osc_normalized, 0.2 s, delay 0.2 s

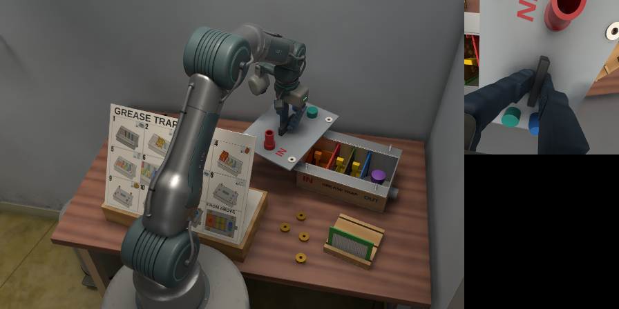R 480 -400 188, 1 0 -100, 77 64 1, 13. Base. Camera -573 -78 1197, 69 -10 -72, -20 -98 -6

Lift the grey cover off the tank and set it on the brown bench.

[0.052, 0.070, -0.031, 0.001, 0.002, 0.098, 0.99, 0.000, 0.000, 0.000]
